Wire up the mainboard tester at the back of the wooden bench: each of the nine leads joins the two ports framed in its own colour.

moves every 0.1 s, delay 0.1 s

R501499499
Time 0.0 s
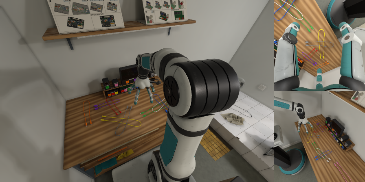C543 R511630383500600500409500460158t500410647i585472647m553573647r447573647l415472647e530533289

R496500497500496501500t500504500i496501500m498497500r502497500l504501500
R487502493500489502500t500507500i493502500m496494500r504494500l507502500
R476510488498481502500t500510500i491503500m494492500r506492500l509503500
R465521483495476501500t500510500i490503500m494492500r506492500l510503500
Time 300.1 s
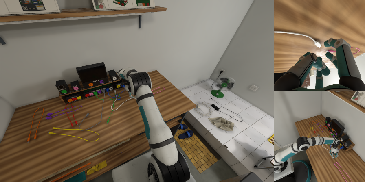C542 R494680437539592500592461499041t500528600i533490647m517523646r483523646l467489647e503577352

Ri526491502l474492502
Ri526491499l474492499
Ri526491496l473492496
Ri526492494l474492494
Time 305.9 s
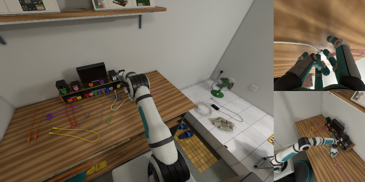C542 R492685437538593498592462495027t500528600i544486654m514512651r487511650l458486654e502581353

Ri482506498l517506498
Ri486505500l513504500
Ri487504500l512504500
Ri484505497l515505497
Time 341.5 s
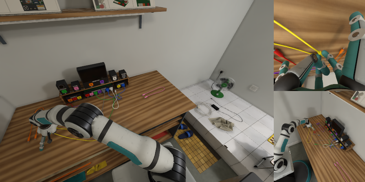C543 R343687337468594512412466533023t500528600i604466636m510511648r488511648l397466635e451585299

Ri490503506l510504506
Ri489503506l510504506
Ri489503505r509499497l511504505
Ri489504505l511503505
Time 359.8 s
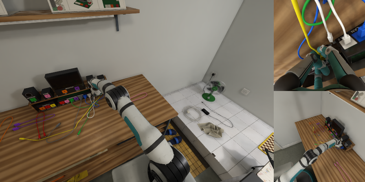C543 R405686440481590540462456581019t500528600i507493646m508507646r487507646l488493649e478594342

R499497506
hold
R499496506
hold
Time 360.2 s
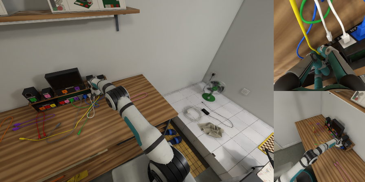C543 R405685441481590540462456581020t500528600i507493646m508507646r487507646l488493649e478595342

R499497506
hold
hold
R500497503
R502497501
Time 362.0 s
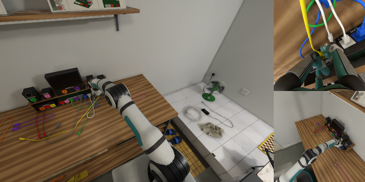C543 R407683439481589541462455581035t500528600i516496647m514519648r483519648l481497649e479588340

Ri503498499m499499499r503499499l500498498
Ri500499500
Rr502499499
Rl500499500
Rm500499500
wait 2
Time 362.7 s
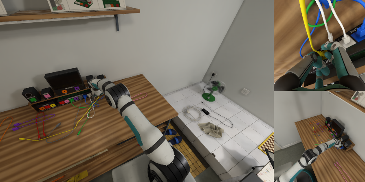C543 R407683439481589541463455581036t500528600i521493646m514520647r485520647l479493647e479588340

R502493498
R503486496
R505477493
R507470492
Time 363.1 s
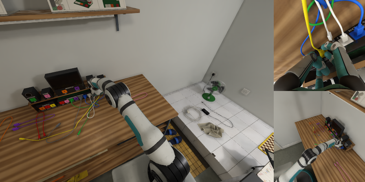C543 R407679438481589541463455581035t500528600i521493646m515520647r485520647l479493647e480586339

R511465491
R514465491500499499500
R514474492499495497500
R513486493499490494500
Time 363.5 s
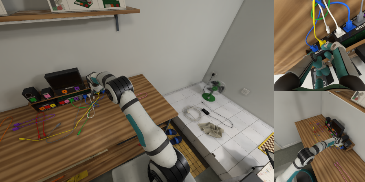C543 R412665434481589541461455580035t500528600i521493646m515520647r485520647l479493647e483574335

R517493493498484492500
R522494493497481491500
R527495494497480490500
R529497494497480491500
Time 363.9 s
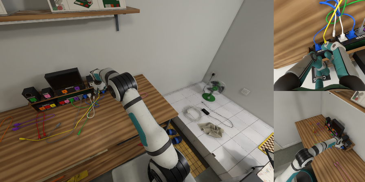C543 R419663431483593534438463569035t500528600i521493646m515520647r485520647l479493647e487569334

R531499495496479492500
R531500496495479493500
R532502496495480493500
R532502496495480494500
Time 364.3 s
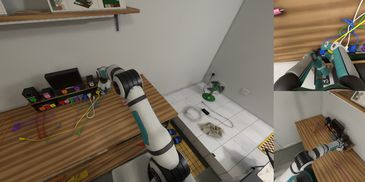C543 R430663429485596524418474551035t500528600i521493646m515520647r485520647l479493647e493565335

R532502497495479496500
R533503497495479497500
R533504497495479498500
R533505497495479499500
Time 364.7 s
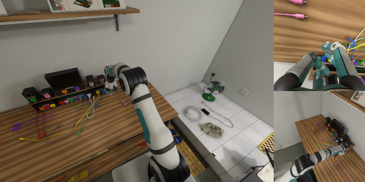C543 R446665427485598511404483521035t500528600i521493646m515520647r485520647l479493647e498563337

R532505498495480500500
R532506498495480501500
R531507498496479502500
R531508498496479504500
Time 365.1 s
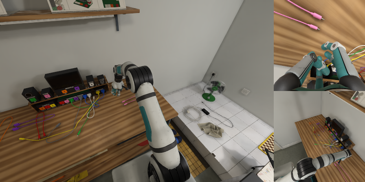C543 R457667426483599501401483496035t500528600i521493646m515520647r485520647l479493647e504564340

R530508498496480505500
R528509498496480506500
R525510498497479507500
R521512499498479508500
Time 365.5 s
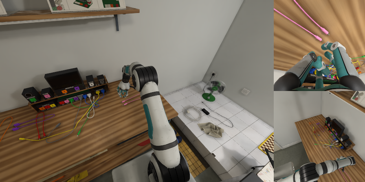C543 R471672425477596488410474465035t500528600i521493646m515520647r485520647l479493647e510566344

R514511499499483507500
R508508499500489505500
R503504499500494502500
hold
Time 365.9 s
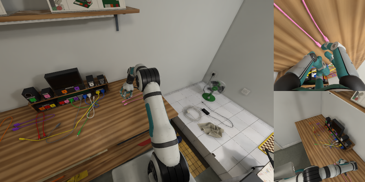C543 R476676424472594481423466447035t500528600i521493646m515520647r485520647l479493647e514570348

hold
hold
hold
hold
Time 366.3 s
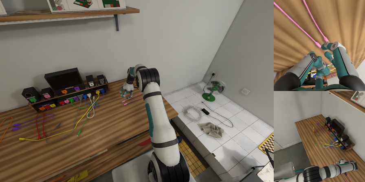C543 R476676424472594480423466446035t500528600i521493646m515520647r485520647l479493647e514571348

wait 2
Ri513496500l488496499
Ri520493504l480493504
Ri526491506l474491506
Ri526491504l474491504
Ri527491501l473491501
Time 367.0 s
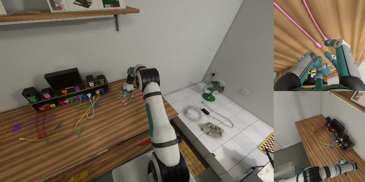C543 R476676424472594480423466446035t500528600i538488650m515520647r485520647l462488650e514571348

Ri527491498l473491498
Ri527491496l473491496
Ri527491493l473492493
Ri526492490l474492490
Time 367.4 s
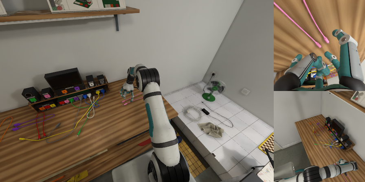C543 R476676424472594480423466446035t500528600i570477650m515520647r485520647l430477651e514571348

Ri525492488l475492488
Ri523493486l476492486
Ri518494487l481494487
R500500499i508498494l492497494
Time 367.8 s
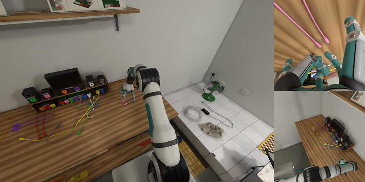C543 R476676424472594480423466446035t500528600i601467638m515520647r485520647l400467638e514571348

R499508500500501501500i506498495l495499496
R498517501t500500499l498499497
R498521502500502500500
R498520502501502500500
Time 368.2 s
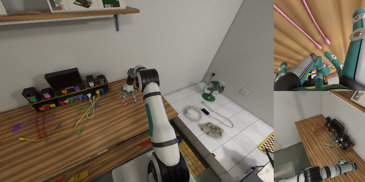C543 R475680425471594480423465447035t500528600i611464630m515520647r485520647l390464631e514573350

R499518500l499500499
R500515499
R500511499
R501507499
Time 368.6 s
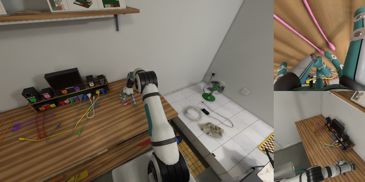C543 R474688425471594481422466448035t500528600i612464630m515520647r485520647l390464630e513577352

R501504499
R501502500
hold
R501500499i499500501
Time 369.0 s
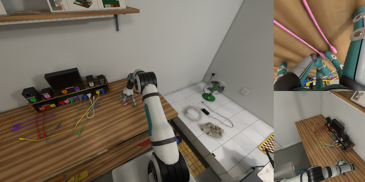C543 R474691425471594481422466448035t500528600i612464629m515520647r485520647l390464630e513578352

Rl498499498
Rl497498498
Ri499499500m497496500r503496500l497499498
Rl499500500
Rr503496500
R500500500i498500501m497496500r503496500
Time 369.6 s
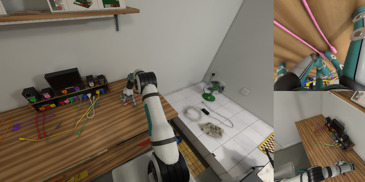C543 R474691425471594481422466448034t500528600i612464629m514519647r486519647l387463628e513579352

Ri499501500m497496500r503496500l500500499
Ri500501500r503496500
Ri502500499m496497500r503496500l500500499
Rm495497500r504496500l501500500
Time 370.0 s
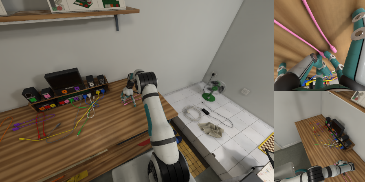C543 R474690425471594481422465448030t500528600i609464631m514517649r489515648l388464629e513579353

Rm494497499r504495499
Rr506493497
Rm494497498r507492495
Rr501498498l497499498
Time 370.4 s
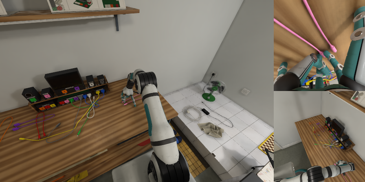C543 R474692425471594481422465447028t500528600i612463629m513516650r490514649l391465631e513581352

hold
Rm496498499r501502499
Rr503502499
Rr505502498
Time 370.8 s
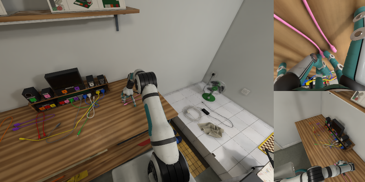C543 R474692425471594481422465447027t500528600i612464629m512517650r489512648l388464629e513581353

R501502499r507500497
R501501499r509498497
R500500499m497498499r509497497
R500499499r508498498
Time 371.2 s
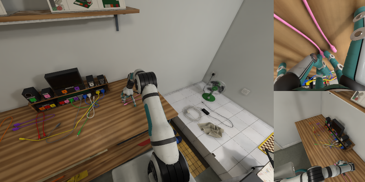C543 R474690426471594481422465448027t500528600i612464629m513517650r490513647l388464629e513579352

R501498499
R501496499r508499499
R501494499r507499499
R501492499r506499499
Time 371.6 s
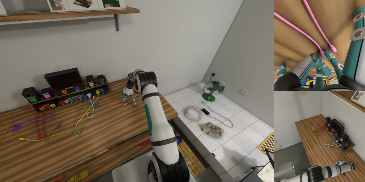C543 R474689425471594481422466448026t500528600i612464629m515516650r493512647l388464629e513578352

R501489499m496498499r504499498
R501487499r502501499
R500486499m496498499r499503500
R500489499
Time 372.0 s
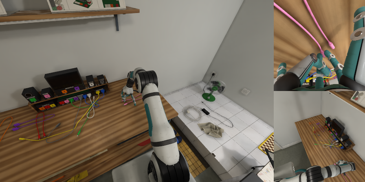C543 R474685425471594482422466448026t500528600i612464629m515516651r493511647l388464629e513575351

R501493500r499500499
R501497500r501498498
Rr502496497
Rr504496497
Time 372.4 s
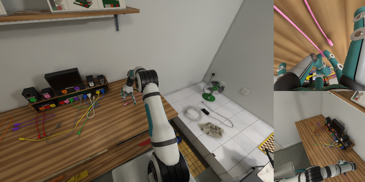C543 R474683425471594482422466448026t500528600i612464629m513515650r490512647l388464629e513574350

Rm498499499r505496498
Rr505498499
Rm497498499r506500500
Rr498503502
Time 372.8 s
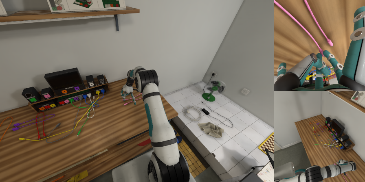C543 R474683425471594482422466448023t500528600i612464629m513515650r492509645l388464629e513574350

hold
hold
hold
Rm502504500r497504500
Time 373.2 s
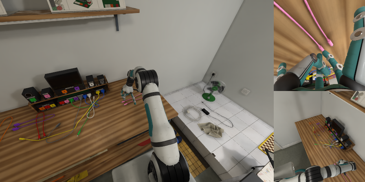C543 R474683425471594482422466448023t500528600i612464629m511513649r492511647l388464629e513574350

Rr497504500
Rm502504500r497504500
Rm503504500r497504500
Rm503504500r497504500
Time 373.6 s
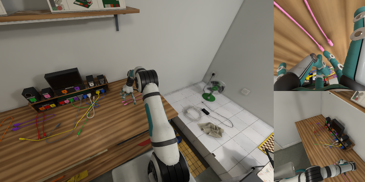C543 R474683425471594482422466448028t500528600i612464629m512516649r490514647l388464629e513574350

Rm503504500r497504500
Rm502504499
Rm501502499
Rm500500498r499501500
Rm499499498
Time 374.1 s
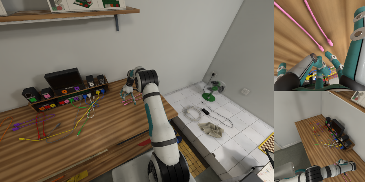C543 R474683425471594482422466448035t500528600i612464629m515521647r486519647l388464629e513574350

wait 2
R501504497499506500500
R501509496499511500500
R501513497500508500500
R501514498
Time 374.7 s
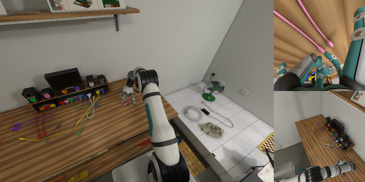C543 R474685425470594483418465455035t500528600i612464629m514520646r486520647l388464629e514574350

R501512499
R500507500
R500504499
R501502499
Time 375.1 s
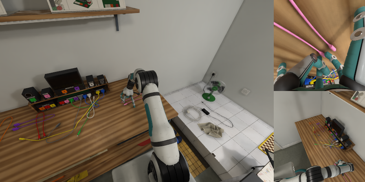C543 R474690425469594484417465456035t500528600i612464629m514520646r486520647l388464629e513576351

hold
hold
hold
Rm497496500r503496500
hold
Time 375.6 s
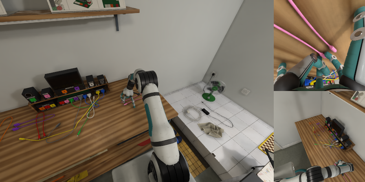C543 R474691424469594484417466456035t500528600i612464629m514520646r486520647l388464629e513576351

Rm497496500r503496500
Rm497496500r503496500
Rm497496500r503496500
Rm497496500
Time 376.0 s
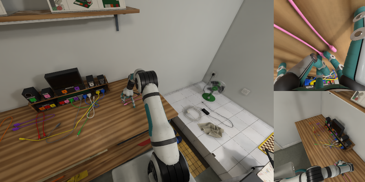C543 R474691425469594484417465456029t500528600i612464629m512516647r488516647l388464629e513576351

Rm497496500r503496500
Rm496497500r504497500
Rm495497499r505496499
Rm493496498r506495497
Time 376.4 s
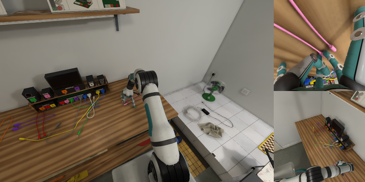C543 R474690425469594484417465456027t500528600i612464629m512515649r489515649l388464629e513576351

Rm491495496r508493495
R501502499m490494495r509493495
Rm489494495r510494495
Rr511495495
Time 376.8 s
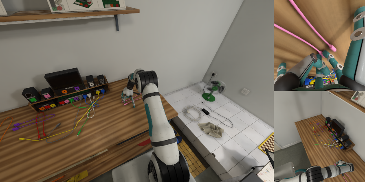C543 R474690425469594484417465456025t500528600i612464629m511513648r489512648l388464629e513576351

hold
hold
hold
R501501499
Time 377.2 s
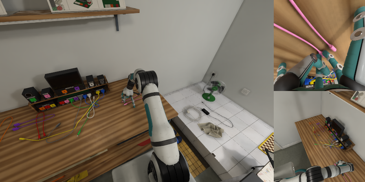C543 R474690425469594484417465456024t500528600i612464629m511513648r490511648l388464629e513576351

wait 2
R501500499
hold
R501499499
hold
R501498499
hold
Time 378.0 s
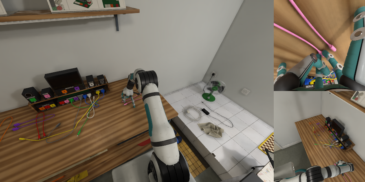C543 R474690425469594484417465456023t500528600i612464629m511511648r490510647l388464629e513576351

hold
hold
R501497499
R501496499
R501494500
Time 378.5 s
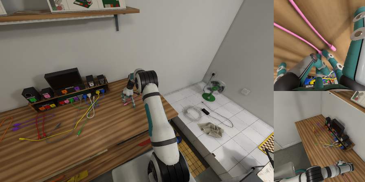C543 R474689424469594484417466456022t500528600i612464629m511511648r490510647l388464629e513575351

R501492500
R500490500
R500488499
R501488499
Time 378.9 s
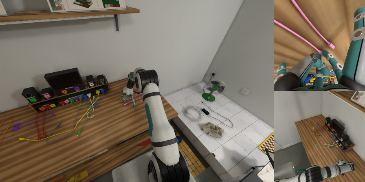C543 R474687424469594484417465456022t500528600i612464629m511511648r490510647l388464629e514574350

R501489499
R501493499
hold
hold
